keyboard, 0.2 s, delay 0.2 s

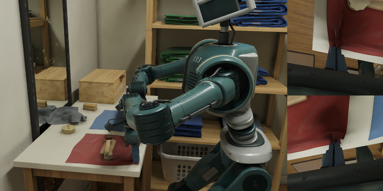R 1 526 1092, 8 100 0, 10 -1 99, 2. L -15 526 931, 9 100 -1, 11 0 99, 2. Base. Camera 542, 1 30 95, 100 -2 0

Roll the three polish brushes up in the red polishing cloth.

R> a8 r14 w1 l1 L> a7 r13 w1 l1 x2
